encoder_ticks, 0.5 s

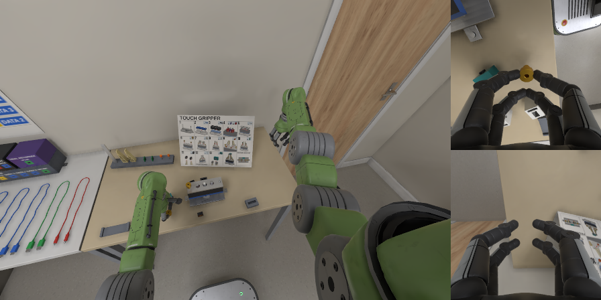R joints 21 57 25 11 143 112 32, 662 -421 201, 1 -1 -100, -1 100 -1, 22, tips 18 -19 146, 18 19 147, -18 19 146, -18 -19 146. L joints -5 -24 75 41 31 -111 24, 480 188 55, 3 9 -100, -96 27 0, 17, tips 19 17 146, 18 -16 146, -18 -4 146, -18 6 146. Torso joints 825. Base. Camera 112 -18 821, 66 -14 -74, -21 -98 0
2287,2692,2327,2175,3678,3322,2413,22,18,-19,146,18,19,147,-18,19,146,-18,-19,146,1996,1773,2903,2520,2399,787,2326,17,19,17,146,18,-16,146,-18,-4,146,-18,6,146,825,0,0,2048

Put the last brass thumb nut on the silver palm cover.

2287,2691,2328,2175,3678,3322,2413,22,18,-19,147,18,19,147,-18,19,146,-18,-19,146,1987,1761,2967,2508,2438,719,2398,2,19,-5,135,18,18,127,-18,31,122,-18,-29,123,825,0,0,2048
